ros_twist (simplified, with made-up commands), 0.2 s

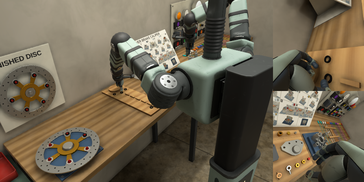R 454 -299 1071, 0 0 -100, 62 -79 0, 23, tips 13 21 104, 20 58 105, 5 57 105, -9 34 55. L 631 94 887, -1 0 -100, -89 45 1, 19, tips 14 -18 91, 14 -61 91, 6 -37 62, -8 -34 55. Base. Camera -409 618 1511, 75 -45 -49, -55 -83 -8

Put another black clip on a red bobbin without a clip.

right_twist: {linear: {x: 0.000, y: 0.000, z: 0.000}, angular: {x: 0.00, y: 0.00, z: 0.00}}
right_gripper: {position: 0.023}
right_thumb: {thumb_x: 0.000, thumb_y: 0.000, thumb_z: 0.000}
right_index: {index_x: 0.000, index_y: 0.000, index_z: 0.000}
right_middle: {middle_x: 0.000, middle_y: 0.000, middle_z: 0.000}
right_ring: {ring_x: 0.000, ring_y: 0.000, ring_z: 0.000}
left_twist: {linear: {x: 0.003, y: 0.003, z: -0.007}, angular: {x: 0.00, y: 0.00, z: 0.00}}
left_gripper: {position: 0.019}
left_thumb: {thumb_x: 0.000, thumb_y: 0.000, thumb_z: 0.000}
left_index: {index_x: 0.000, index_y: 0.000, index_z: 0.000}
left_middle: {middle_x: 0.000, middle_y: 0.000, middle_z: 0.000}
left_ring: {ring_x: 0.000, ring_y: 0.000, ring_z: 0.000}
cmd_vel: {linear: {x: 0.000, y: 0.000}, angular: {z: 0.00}}
